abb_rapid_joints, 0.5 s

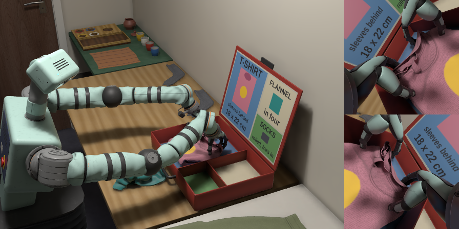R joints 90 23 -35 41 73 -78 26, 762 -80 822, -6 1 -100, 92 39 -5, 60, tips 13 3 104, 18 76 105, 3 75 105. L joints 97 21 -50 34 82 -71 27, 763 46 824, -6 0 -100, -92 39 5, 60, tips 12 -3 104, 18 -76 105, 4 -76 105. Torso joints 123. Base. Camera 46 -1412 1882, 32 80 -51, 92 -38 -2
T_ROB_R: MoveAbsJ [90.5,22.7,-34.8,40.8,73.1,-78.0,26.5], vmax, fine, tool0;
T_ROB_R: g_MoveTo 59.7;
T_ROB_R: Set_thumb [12.5,3.4,104.2];
T_ROB_R: Set_index [17.6,76.0,105.3];
T_ROB_R: Set_middle [3.4,75.4,105.2];
T_ROB_L: MoveAbsJ [97.2,20.7,-50.0,33.6,82.5,-71.1,27.3], vmax, fine, tool0;
T_ROB_L: g_MoveTo 60.2;
T_ROB_L: Set_thumb [12.5,-3.0,104.4];
T_ROB_L: Set_index [17.6,-75.8,105.4];
T_ROB_L: Set_middle [3.6,-75.9,104.9];
Set_torso [123.2];
Set_base [0.0,0.0,0.0];

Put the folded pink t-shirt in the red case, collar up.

T_ROB_R: MoveAbsJ [92.9,20.9,-34.5,34.7,72.9,-75.6,22.9], vmax, fine, tool0;
T_ROB_R: g_MoveTo 60.1;
T_ROB_R: Set_thumb [12.6,2.5,104.4];
T_ROB_R: Set_index [17.6,76.4,105.1];
T_ROB_R: Set_middle [3.4,75.5,105.1];
T_ROB_L: MoveAbsJ [100.4,16.5,-48.9,22.8,83.3,-68.4,20.5], vmax, fine, tool0;
T_ROB_L: Set_thumb [12.4,-3.1,104.5];
T_ROB_L: Set_index [17.6,-75.5,105.4];
T_ROB_L: Set_middle [3.4,-75.7,105.3];
Set_base [0.1,-0.2,0.0];
